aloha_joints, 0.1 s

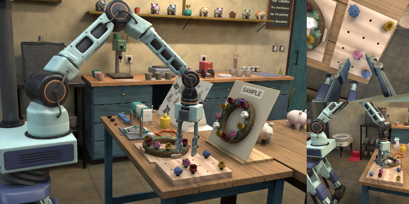R joints -20 44 -34 99 32 47 -61, 540 -45 107, 0 0 -100, 52 -85 0, 50. Torso joints 370. Base. Camera -99 -1051 551, 43 88 -21, 90 -43 3
[-0.343, 0.763, -0.588, 1.733, 0.556, 0.814, -1.058, 0.36, 0.370, 0.000, 0.000, 0.000]

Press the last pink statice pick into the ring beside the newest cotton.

[-0.346, 0.766, -0.590, 1.734, 0.557, 0.812, -1.058, 0.36, 0.370, 0.000, 0.000, 0.000]
